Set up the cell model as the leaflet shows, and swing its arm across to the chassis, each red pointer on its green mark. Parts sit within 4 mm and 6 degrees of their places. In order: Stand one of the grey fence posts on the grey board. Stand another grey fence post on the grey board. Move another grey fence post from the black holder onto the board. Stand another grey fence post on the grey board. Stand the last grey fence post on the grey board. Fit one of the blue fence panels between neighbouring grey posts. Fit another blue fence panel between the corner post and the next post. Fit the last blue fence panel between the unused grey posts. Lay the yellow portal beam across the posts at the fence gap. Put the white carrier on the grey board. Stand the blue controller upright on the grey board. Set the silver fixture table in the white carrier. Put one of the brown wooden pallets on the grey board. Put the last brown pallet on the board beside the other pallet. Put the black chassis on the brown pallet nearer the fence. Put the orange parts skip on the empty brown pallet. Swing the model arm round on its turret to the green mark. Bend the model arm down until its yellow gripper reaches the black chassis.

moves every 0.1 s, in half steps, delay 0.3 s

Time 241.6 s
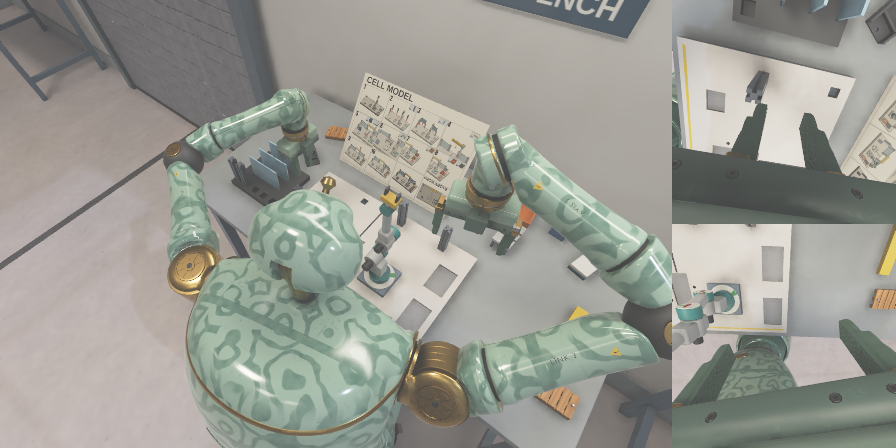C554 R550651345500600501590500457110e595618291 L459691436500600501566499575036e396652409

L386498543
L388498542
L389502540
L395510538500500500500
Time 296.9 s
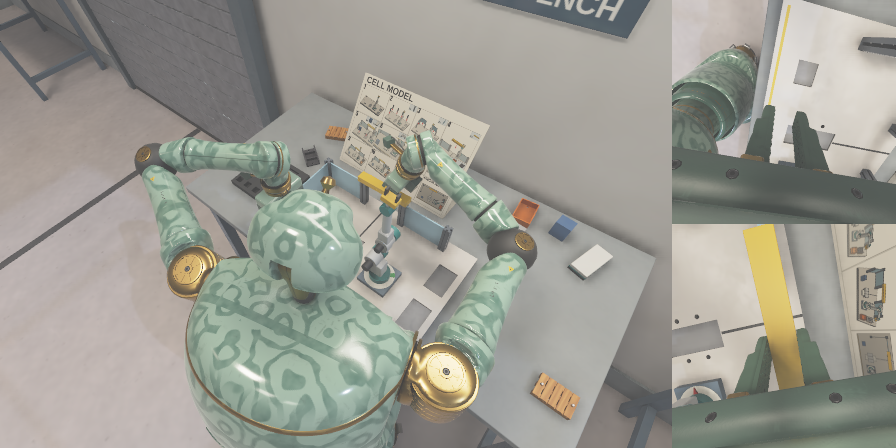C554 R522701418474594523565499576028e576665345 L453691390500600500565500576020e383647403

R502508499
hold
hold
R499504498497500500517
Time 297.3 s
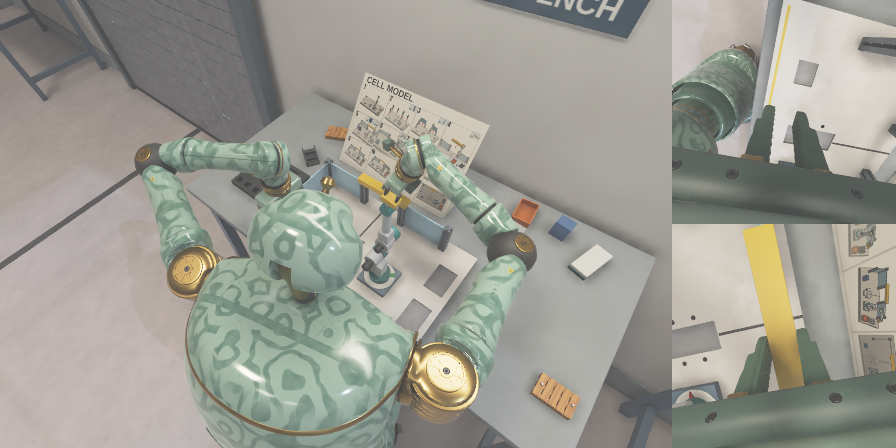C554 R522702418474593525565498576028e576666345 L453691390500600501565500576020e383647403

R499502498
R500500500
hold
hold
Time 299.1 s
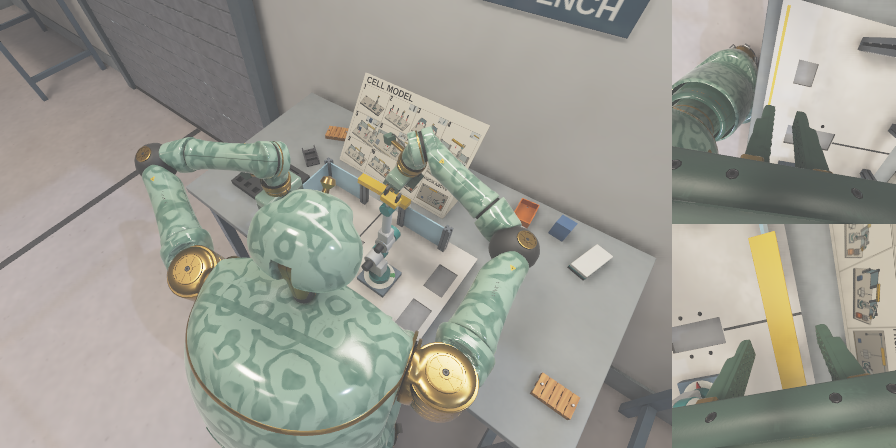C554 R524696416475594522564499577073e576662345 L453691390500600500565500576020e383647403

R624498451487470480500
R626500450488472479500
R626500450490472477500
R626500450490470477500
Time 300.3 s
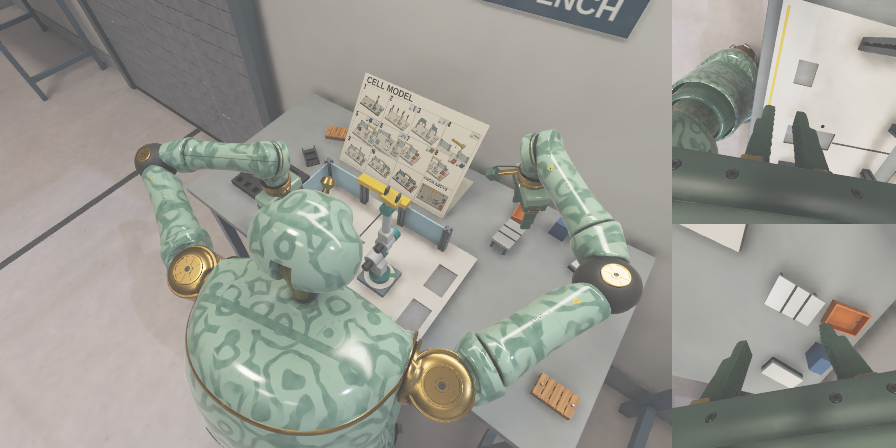C554 R605691387517599501502499600073e598643315 L453691390500600500565500576020e383647403

R625502459504470476500
R622510461504470476500
R608540467506472475500
R586574474509472475500
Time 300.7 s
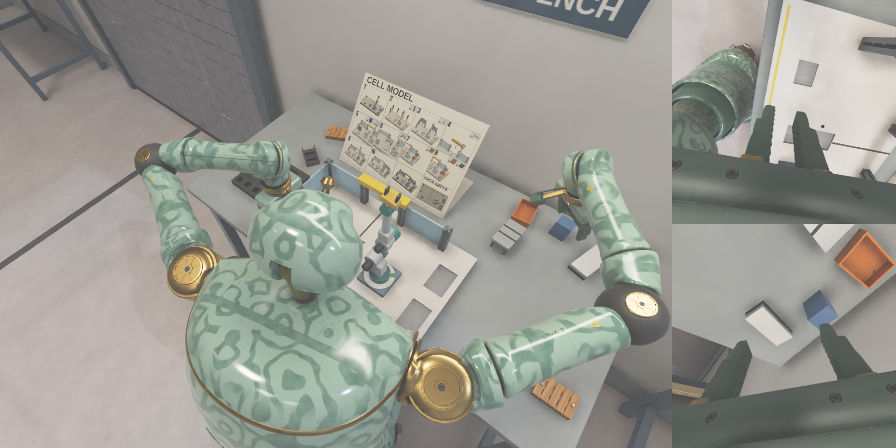C554 R632691378533594508480499598073e603644303 L453691390500600500565500576020e383647403

R556602484510470477500
R524610494511472479500
R506594498509480485500
R500566500504490492500
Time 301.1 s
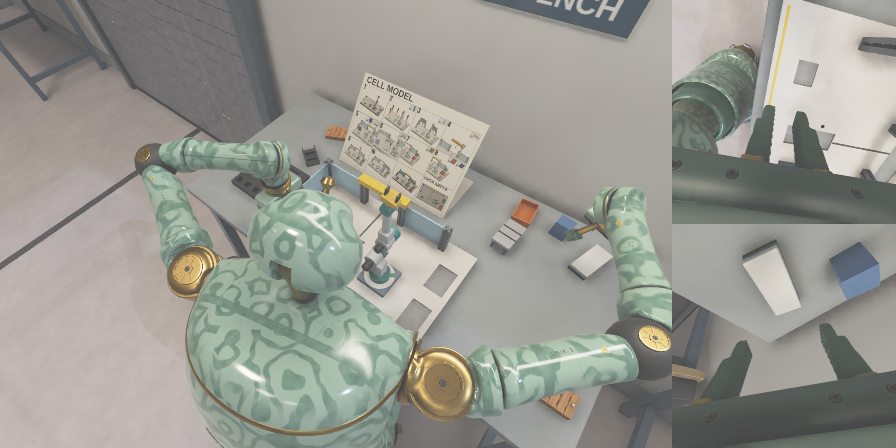C554 R654703372546587521459500591073e606652292 L453691390500600500565500576020e383647403

R498536501502496496500
R498512501502498499500
R499500498
hold
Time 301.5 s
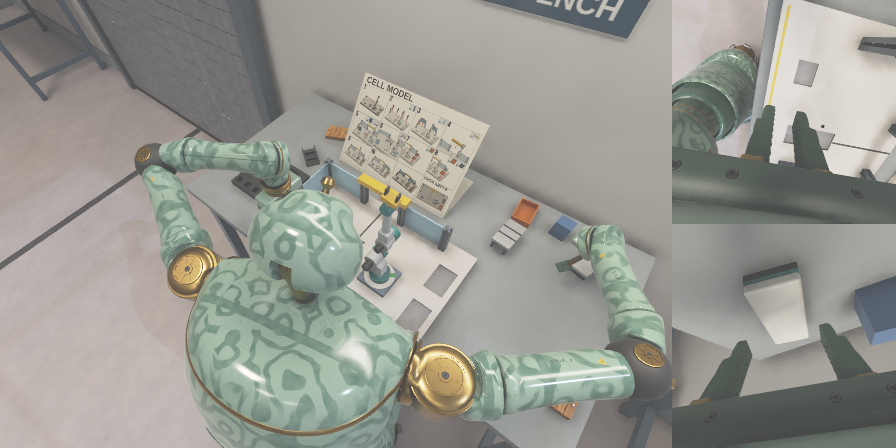C554 R656721372550581530448500585073e607661287 L453691390500600500565500576020e383647403

R500500500
R504504505502498499500
R506510508502496499500
R506518505e499500508
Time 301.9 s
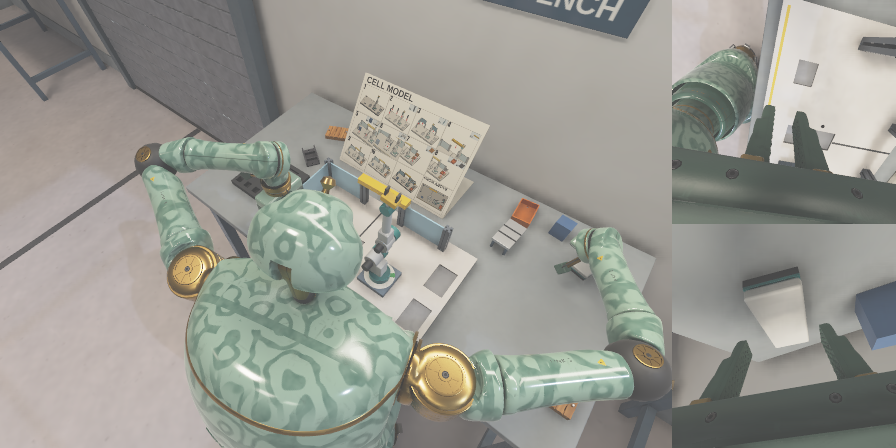C554 R656722372550581531447500585073e607661287 L453691390500600500565500576020e383647403

R501526502
R500522500
R499516498500500500471
R499510498
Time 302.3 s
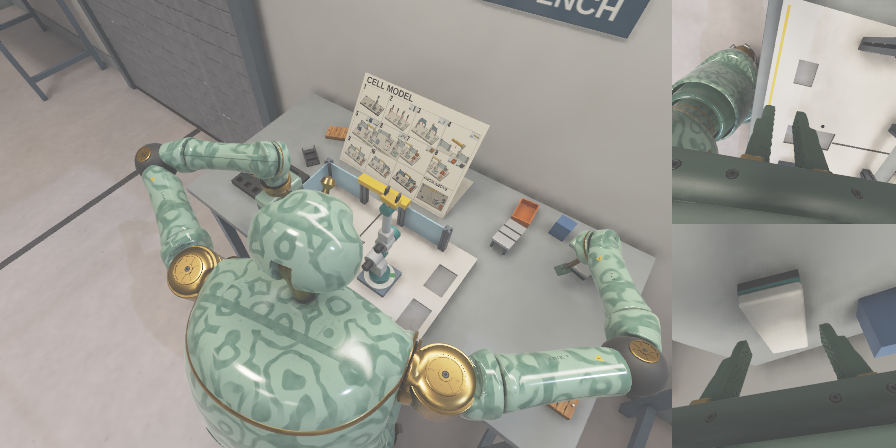C554 R657724374550580532446500584073e607662288 L453691390500600500565500576020e383647403

R500504500
hold
R500504500
hold
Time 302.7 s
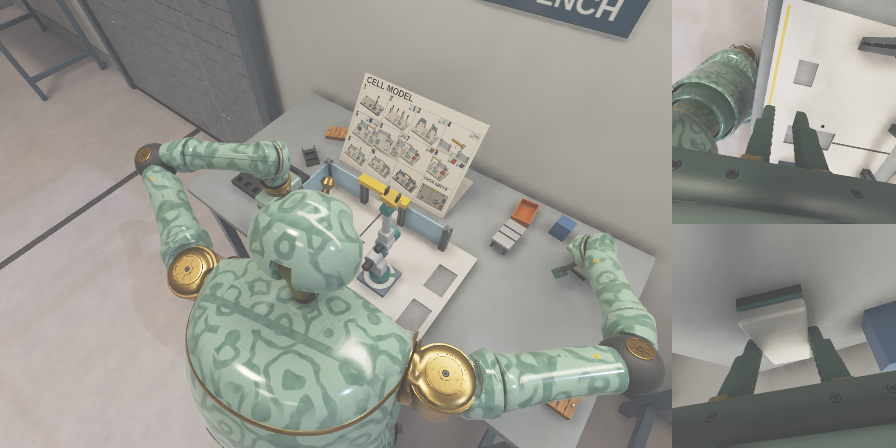C554 R657728374550581532446500584050e607663289 L453691390500600501565500576020e383647403

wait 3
R499456496495516509500
R495410486489534521500
R486394465488544530500
R477402437489548534500
R467434409489550539500
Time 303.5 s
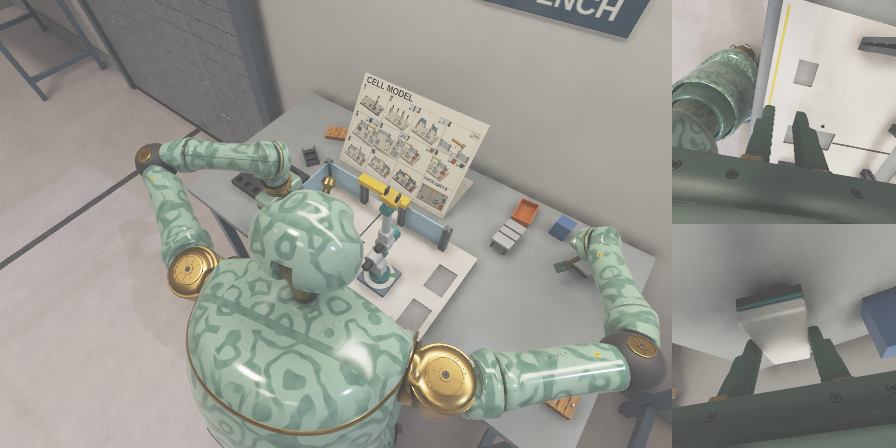C554 R657725373549582529450500587050e607662290 L453691390500600500565500576020e383647403

R460468389492552539500
R455488380498552540500
R455496380501552540500
R460500397501544534500
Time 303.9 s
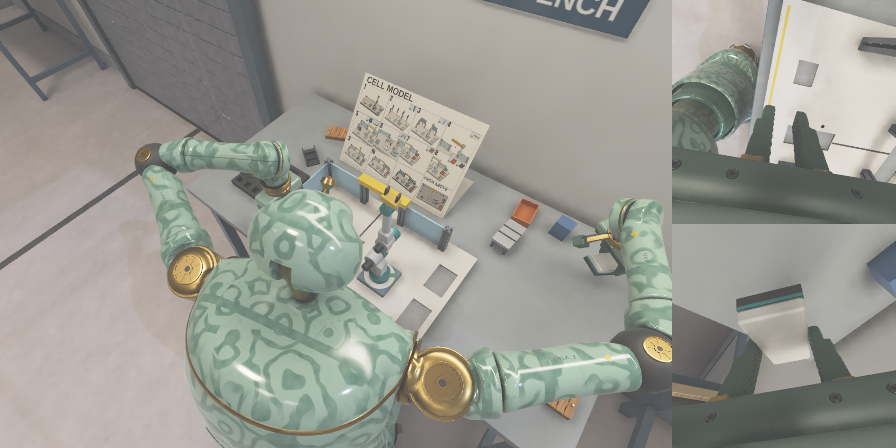C554 R651705357530595505488499599050e607653289 L453691390500600500565500576020e383647403

R467500422504534528500
R481498456502520516500
R493498485
R498498497498502501500
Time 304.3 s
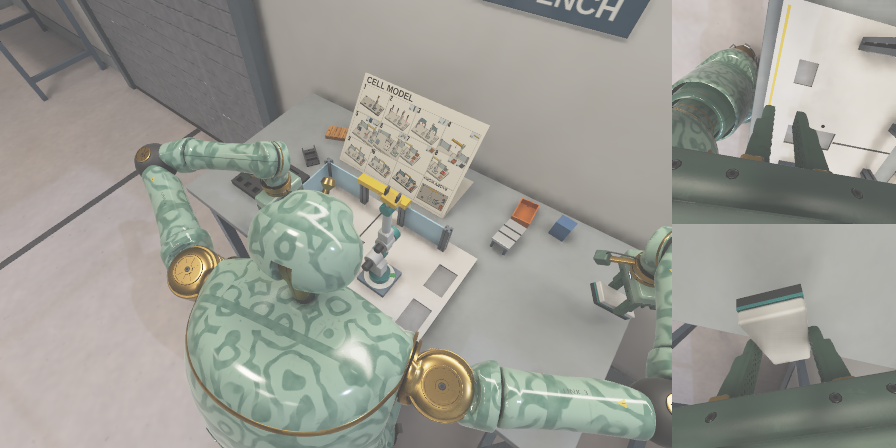C554 R643705333505600500524499597050e606655271 L453691390500600500565500576020e383647403

hold
B500500501
B502503510
B505509527
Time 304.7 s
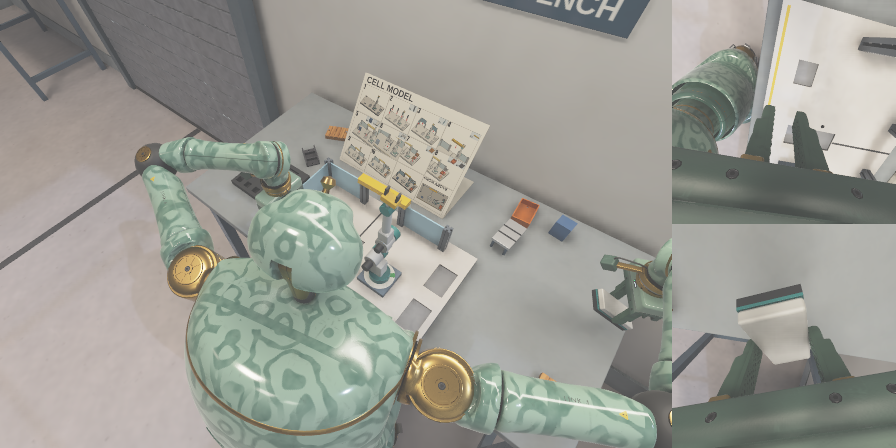C554 R642705330500600500530500595050e605656266 L453691390500600500565500576020e383647403

B507514543
B508517554
R497498500 B508519558
B508518554
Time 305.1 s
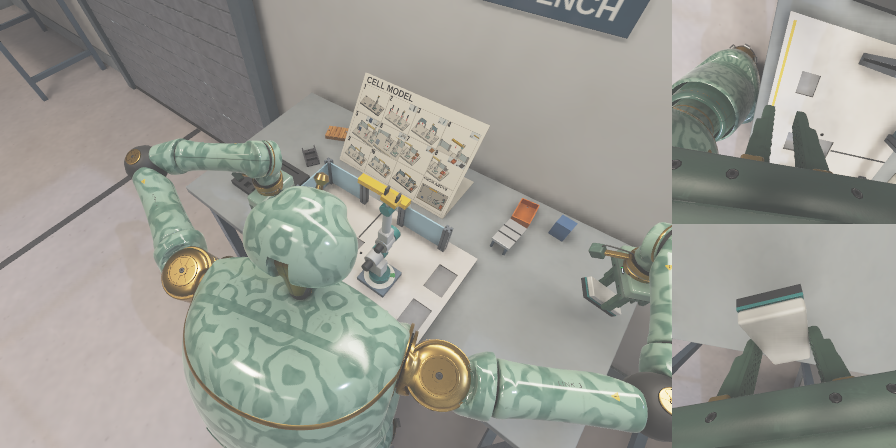C554 R637705342500600501524499597050e605656274 L446691391499600501561500579020e377647401

B507514545
B505509529
hold
hold
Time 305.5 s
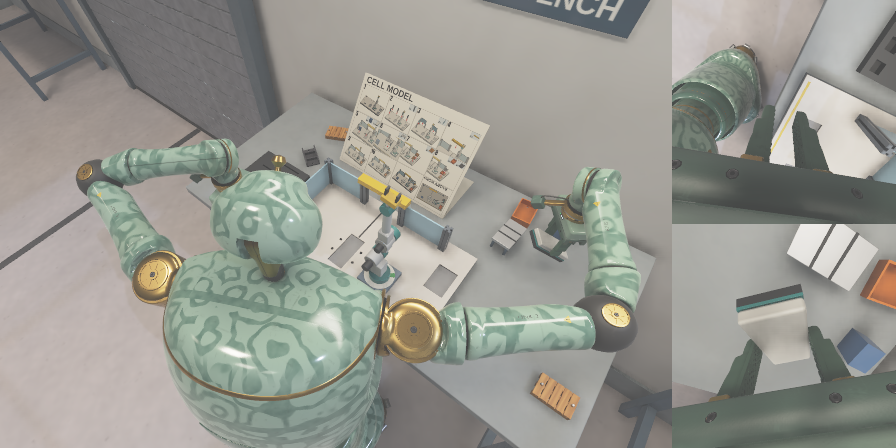C554 R619704377500600500508500600050e599656304 L422691394500600500547500588020e353647391

hold
hold
R490458500497470502500
R480420500495440506500
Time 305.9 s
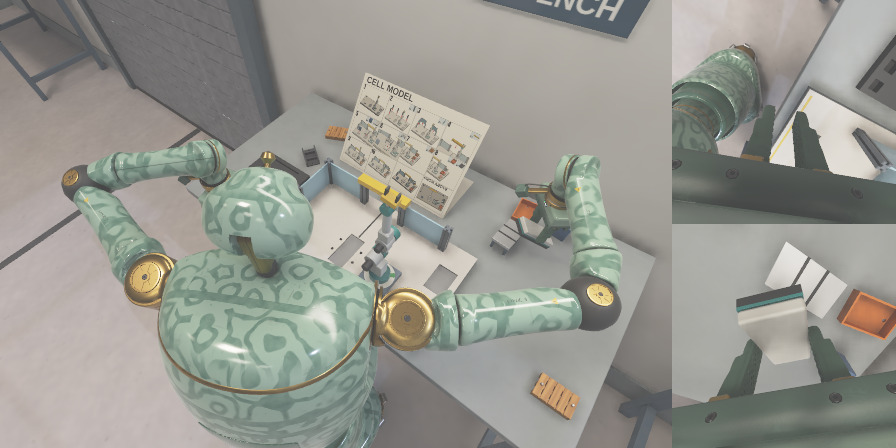C554 R615705384500600500504500600050e596656313 L418691393500600500544500590020e346647388

R457418503495432509500
R435434508495432509500
R419458510496432511500
R406478510495430514500
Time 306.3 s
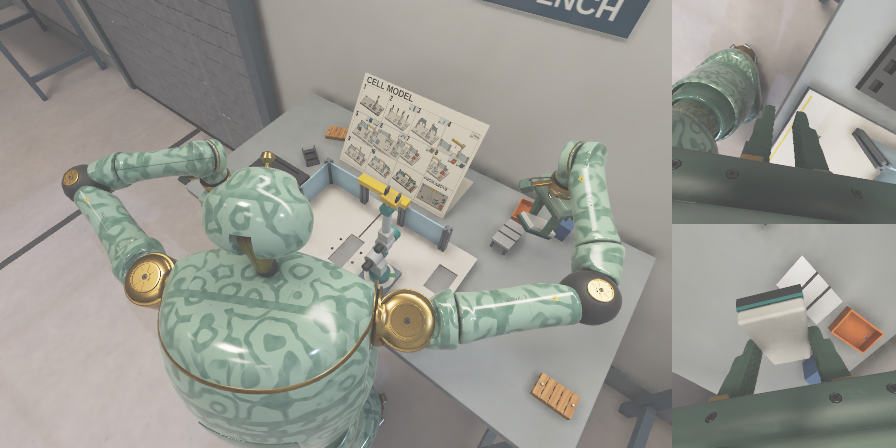C554 R612694384497600498476502597050e596654315 L418691393500600500544500590020e346647388

R403490509497430515500
R402494510499432516500
R402496510499432516500
R402496510499432518500e489480534
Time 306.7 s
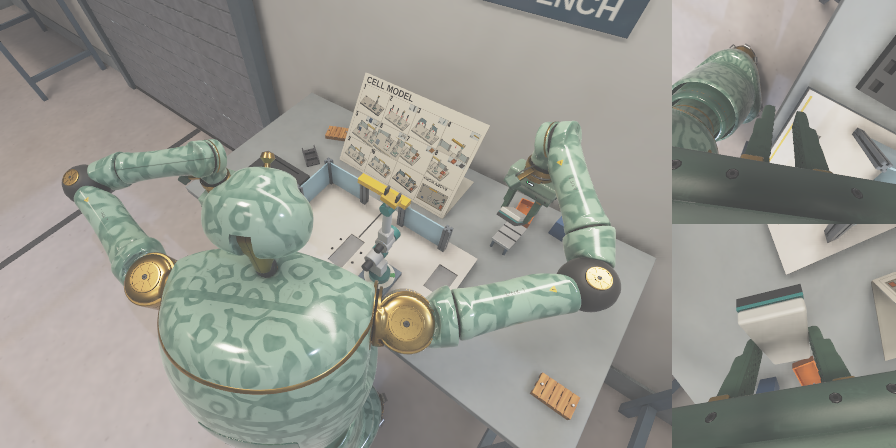C554 R594687386492599491430501572050e595649319 L418691393500600500544500590020e346647388

R402496510500434520500
R402496510503434520500
R402496510504434522500
R403496512504434522500
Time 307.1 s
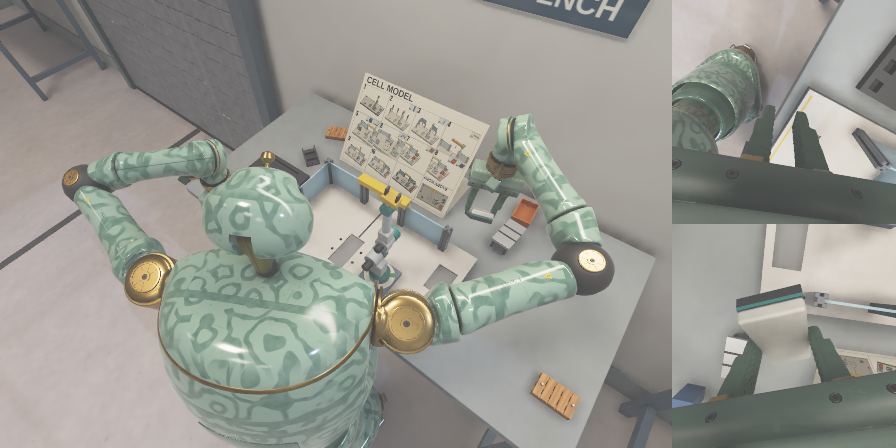C554 R572686388487598484404492527050e594646325 L418691394500600500544500590020e346647388

R403498512504434522500
R403498509506434524500
R402496510508434527500
R402496510508436527500
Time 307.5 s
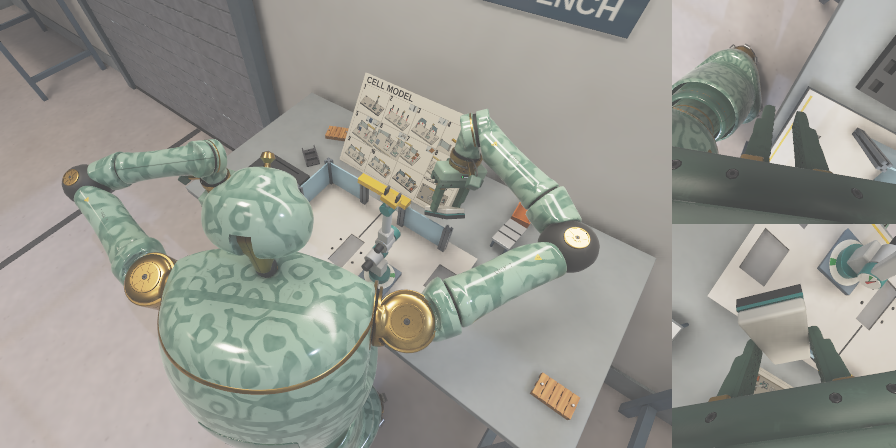C554 R551686391482596478405477477050e590644335 L418691393500600500544500590020e346647388

R402496510508436527500
R402498510509436528500
R401498506511438530500
R402498500512438531500
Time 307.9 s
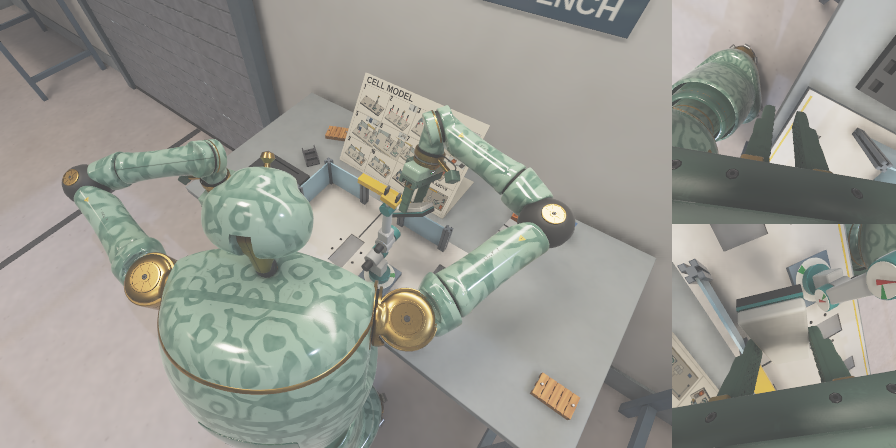C554 R529686393477593472433464435050e585643347 L418691393500600500544500590020e346647388

R404498491513438530500
R407504481515438532500
R422530477513440533500
R440556478513440533500
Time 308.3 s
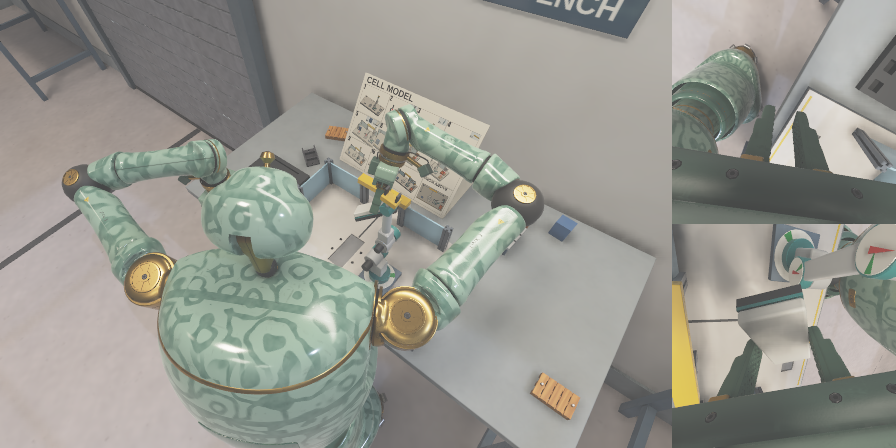C554 R508686394472590467480461410050e576645360 L418691394500600500544500590020e346647388

R462576484514440535500
R481588492515442536500
R494592495517444538500e503554500
R499590496517446535500
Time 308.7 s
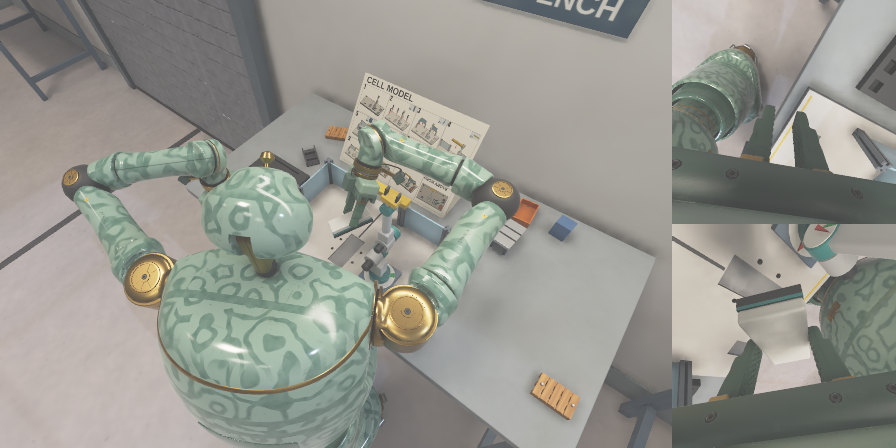C554 R492695390468586462532472410050e570652368 L418691394500600500544500590020e346647388

R500574497512462526500
R499556498507478515500
R499532498505490506500
hold
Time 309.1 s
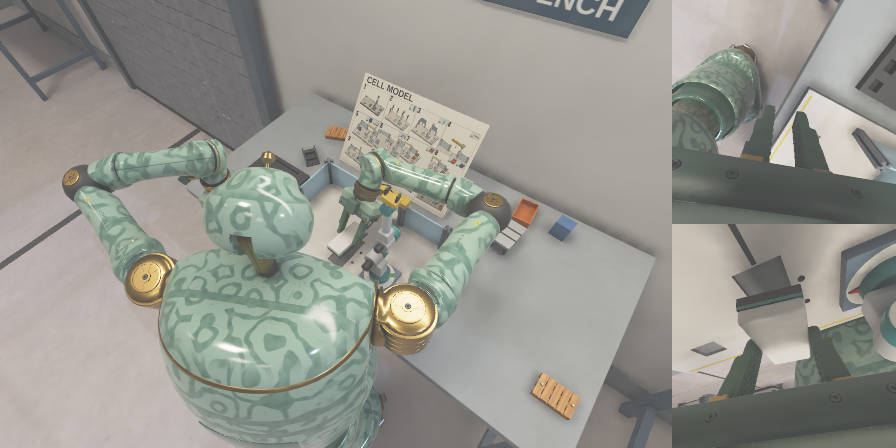C554 R491713389463582457568493427050e570664368 L418691394500600500544500590020e346647388

hold
hold
R496498495503498498500
R494498492506498495500
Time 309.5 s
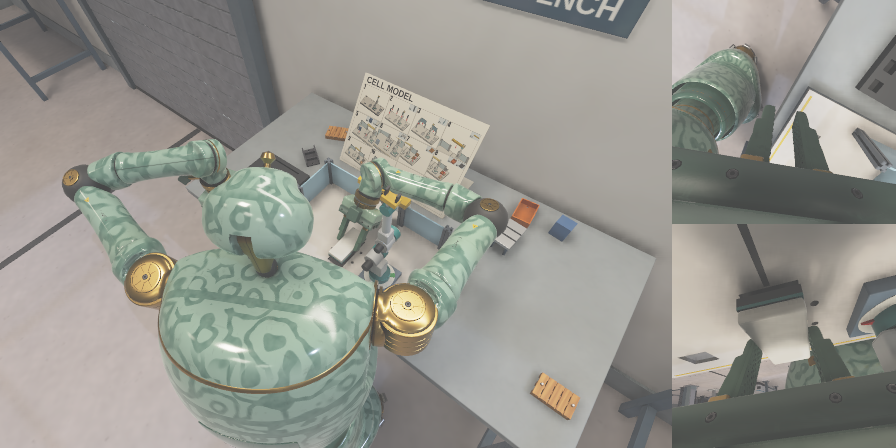C554 R490721389462581456576500435050e569668368 L418691394500600500544500590020e346647388

R495498494
R499498498502500499500
hold
hold
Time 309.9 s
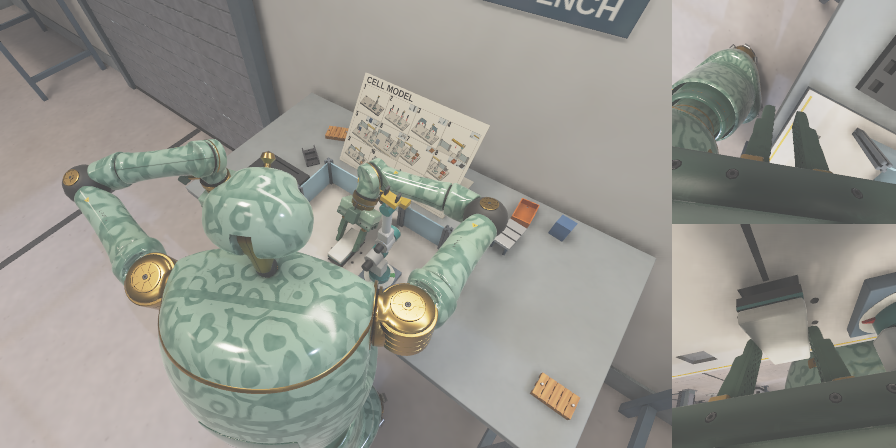C554 R490721388464583458576501435050e569668369 L418691394500600500544500590020e346647388

hold
R499504498
R499508498
R500510497
R500510497
R499510498
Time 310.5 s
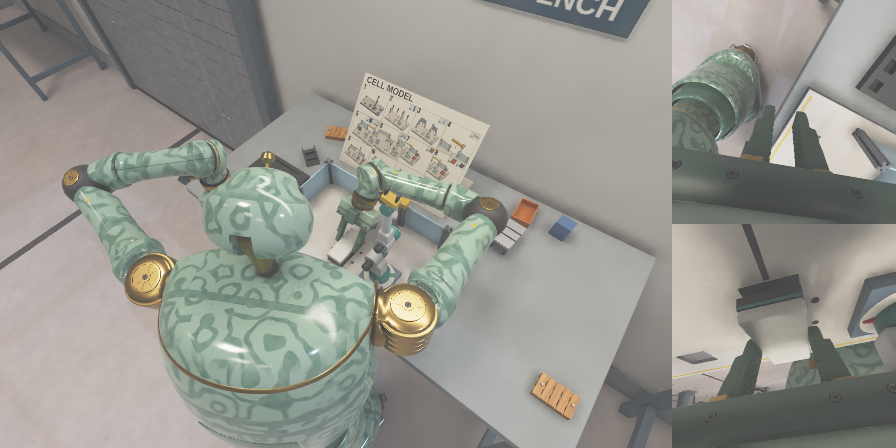C554 R489721388464584458576501435050e569668369 L418691393500600500544500590020e346647388

R500510500
R500506500502500499500
hold
hold
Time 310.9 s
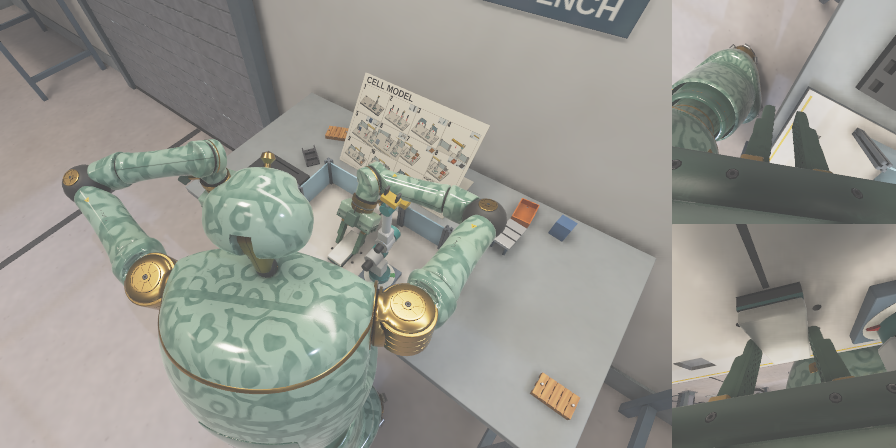C554 R489723388464583458576501435050e569669369 L418691393500600500544500590020e346647388

R500500500502500499516
R500498500
hold
hold
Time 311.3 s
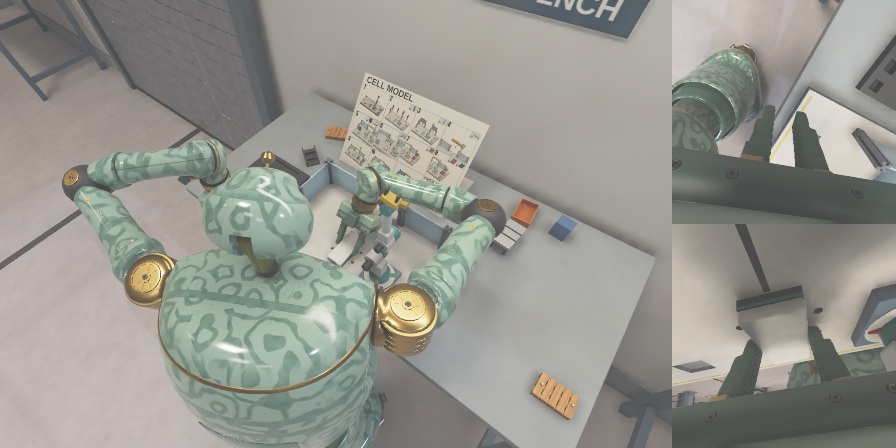C554 R489724388464583458576501435050e569670369 L418691393500600500544500590020e346647388

hold
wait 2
R500458500
R500414500
R502396499
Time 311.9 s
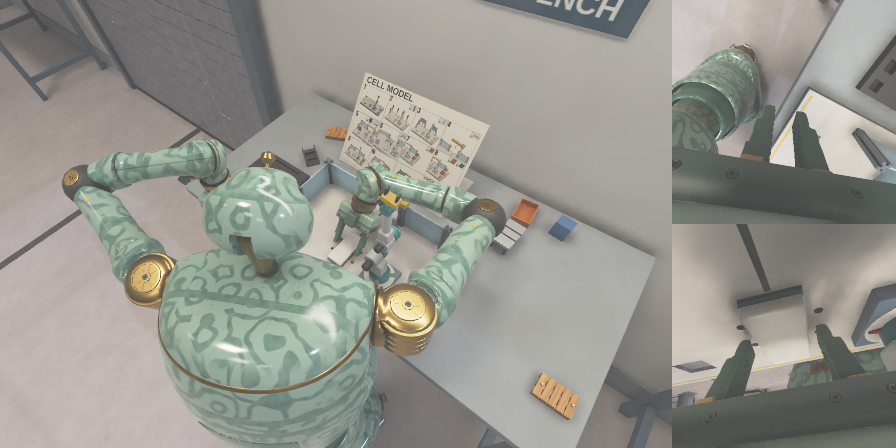C554 R489724388464584459576501435066e569669369 L418691394500600500544500590020e346647388

R507390499
R526398510
R549414520
R578448525
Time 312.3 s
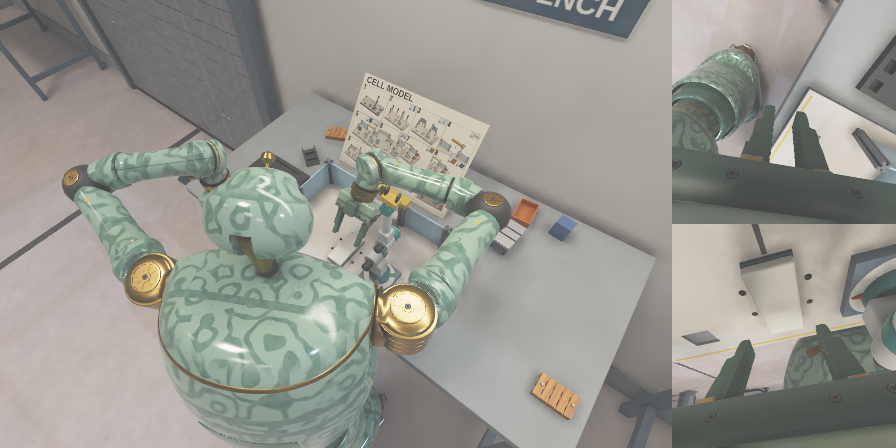C554 R490709388464584459576501435066e570662369 L418691393500600500544500590020e346647388

R600482524498500501500
R609498504
R609500481
R606500461
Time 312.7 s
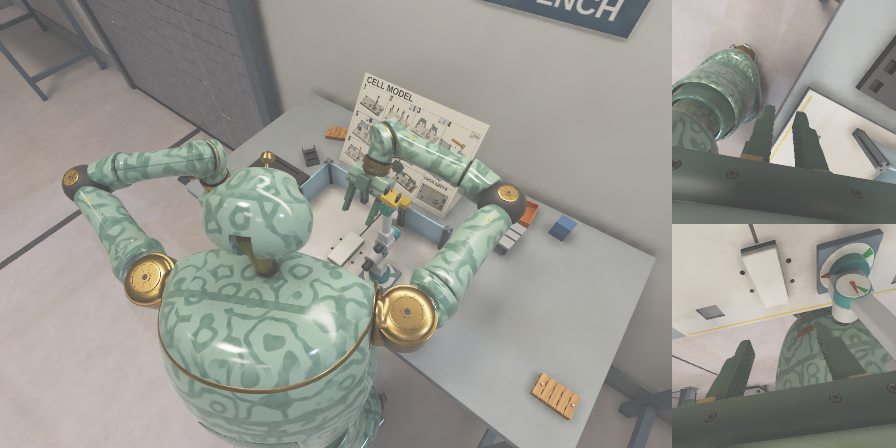C554 R500691392464584459576501435066e573652364 L418691393500600500544500590020e346647388

R603500450
R601502444
R597502445e535492417
R585500449
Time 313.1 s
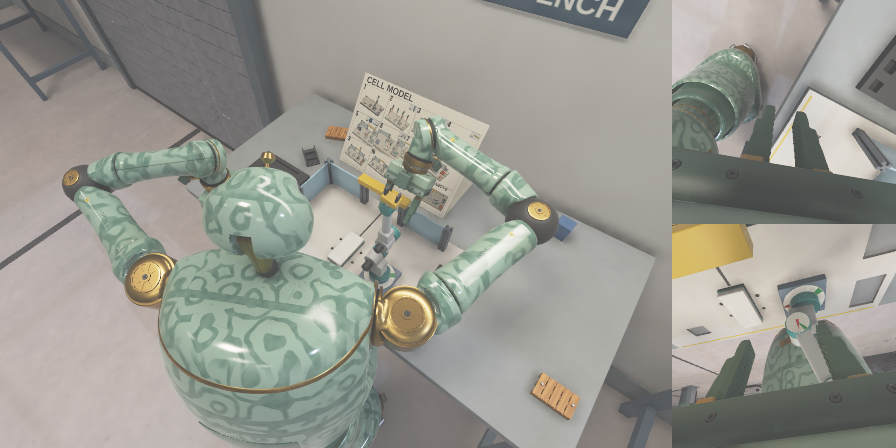C554 R524691389464584459576501435066e584650351 L418691394500600500544500590020e346647388

R565500460498498501500
R536504477
R511502491
hold
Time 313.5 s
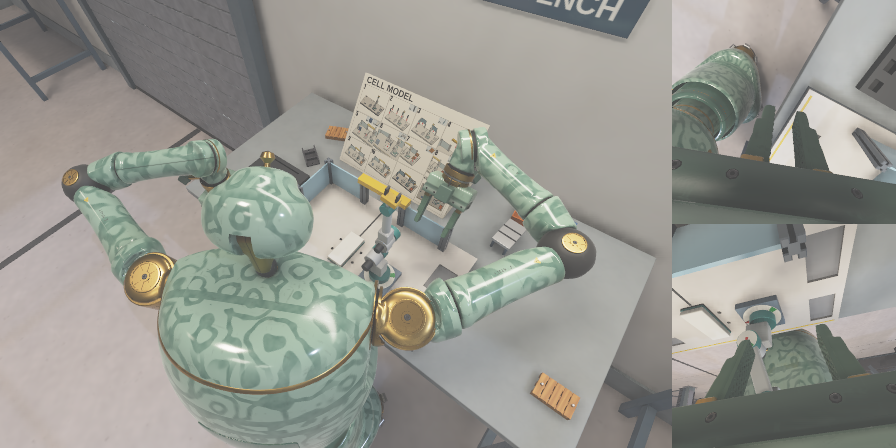C554 R545691378464584459576501435066e592649333 L418691393500600500544500590020e346647388

hold
R502500499
B497495500
B493488501
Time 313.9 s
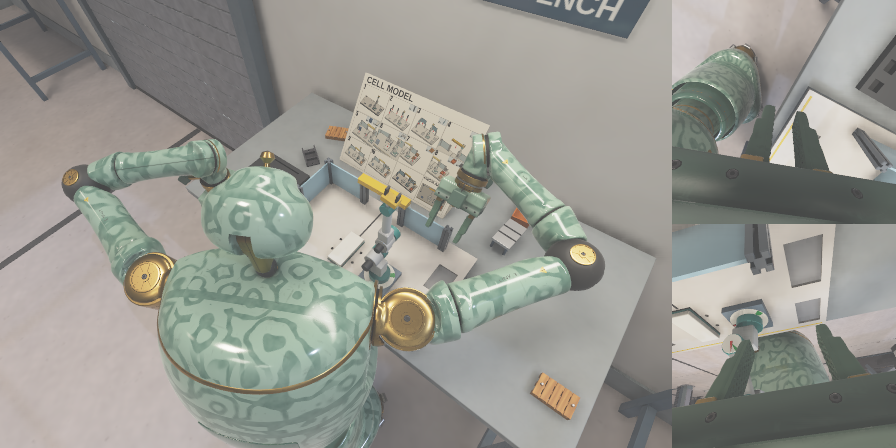C554 R550691375464583459576501435066e593650329 L418691394500600500544500590020e346647388

B489480501
B485472500
B481466501
B479463501
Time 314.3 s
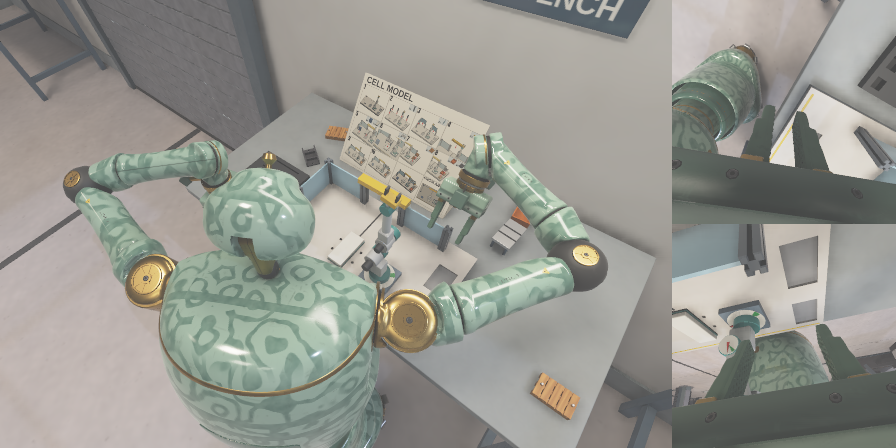C554 R552691374464583458576500435066e595650327 L419692392500600500544500590020e348647386

B477460500
B476458501
B478459501
B479463500
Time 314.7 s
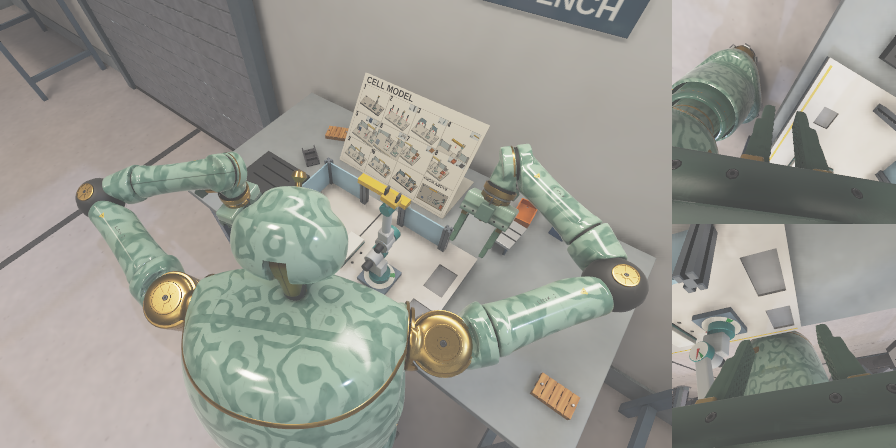C554 R565691363464583458576500435066e608650317 L432691381500600500543500590020e361647375

B482468500
B486474501
B489481501
B494490500
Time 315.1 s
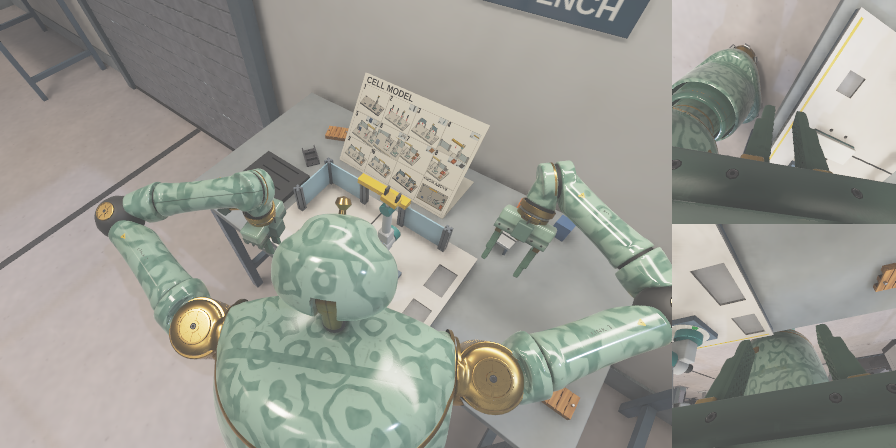C554 R581691351464583458576501435066e623650304 L448691368500600500543500590020e376647362

hold
hold
hold
hold
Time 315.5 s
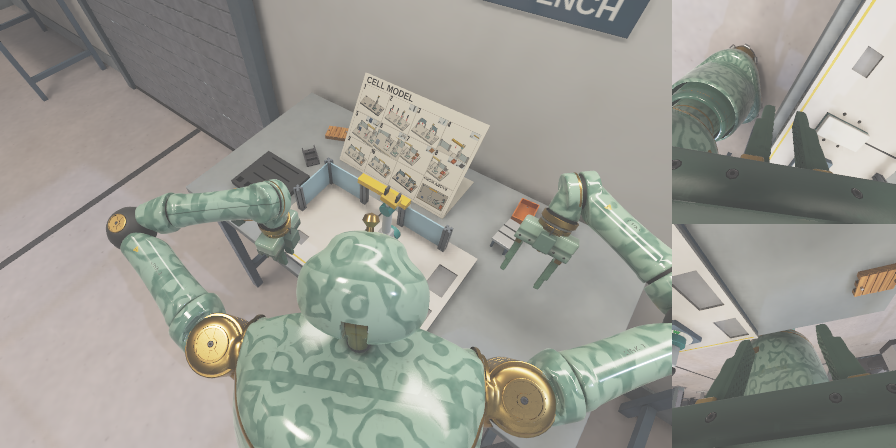C554 R588691344464583458576501436066e631650298 L455691361499600501543500590020e384647356

R541502537513502490500
R581504579526506478500
R596504590529508472500
R599506588529506472500
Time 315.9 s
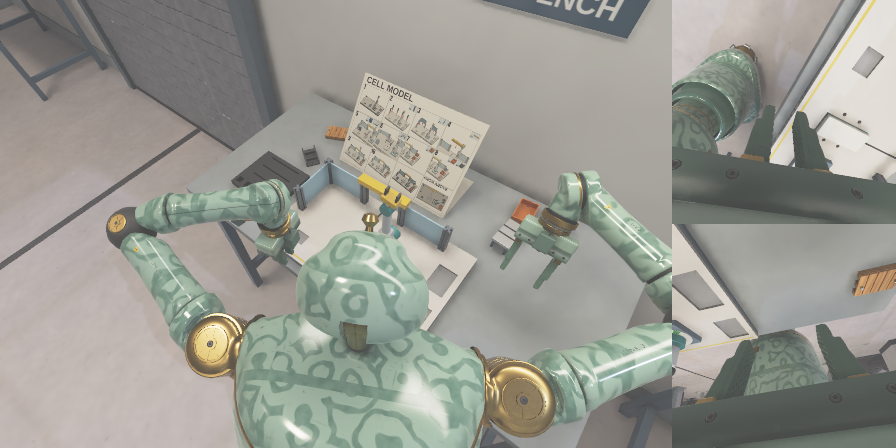C554 R588691345464583458576500436066e631650298 L455691362500600500543500590020e384647356

R600504590529506472500
R600502592531506471500
R600502592529506469500
R598502591529508469500
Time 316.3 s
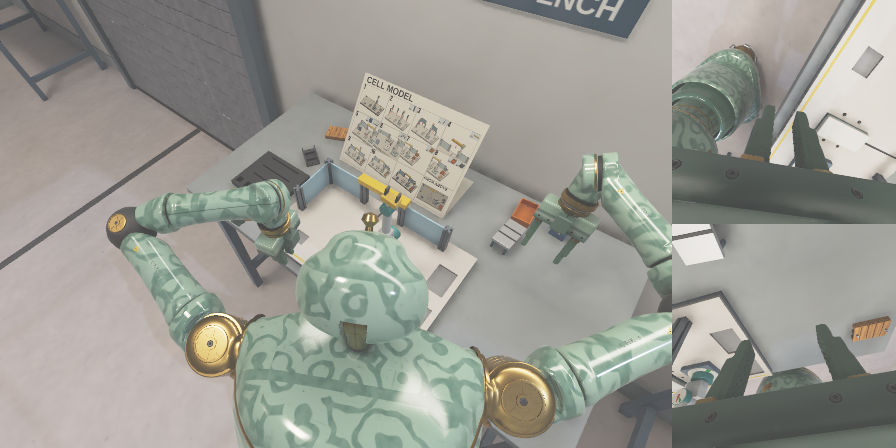C554 R604692361476594475574501432066e629647303 L455691362500600500543500590020e384647356

R597512589529508469500
R592530583528506468500
R572566563528506468500
R549590543527506469500
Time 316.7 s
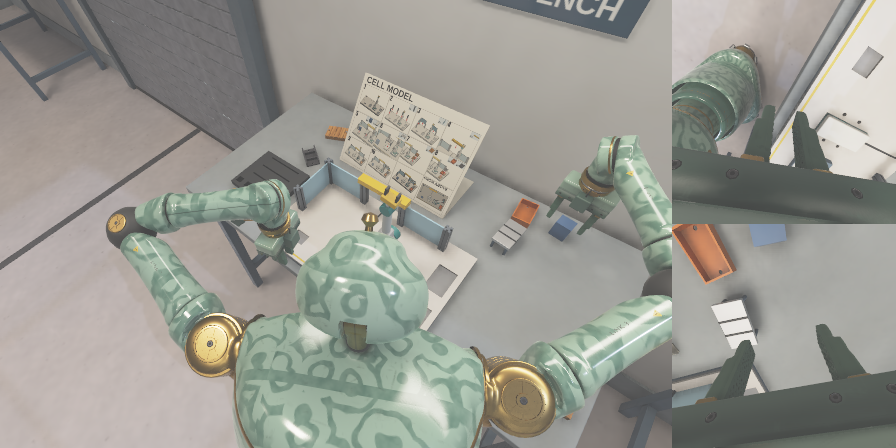C554 R626692381495600496571501429066e625646311 L455691362500600500543500590020e384647356

R527584522521504478500
R508562507513502487500
R500532500
hold
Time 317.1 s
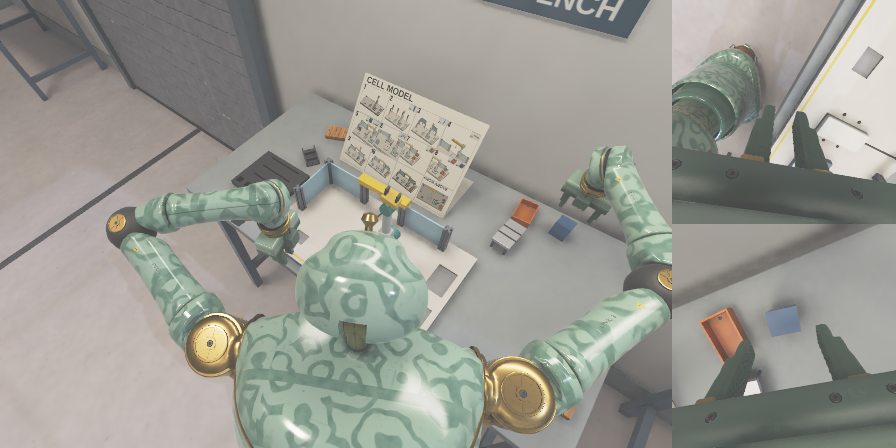C554 R644706398520596517566499425066e624653316 L455691362500600500543500590020e384647356

hold
hold
R502502503
R505510506502498499500
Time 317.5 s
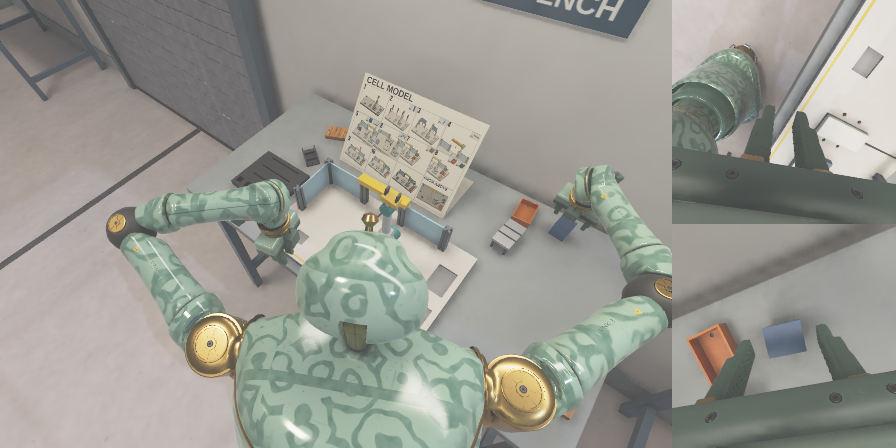C554 R645714399526594523566500425066e626657314 L455691362500600500543500590020e384647356

R502534506
R500554500
R499544498
R500522500500498500471
R499510498
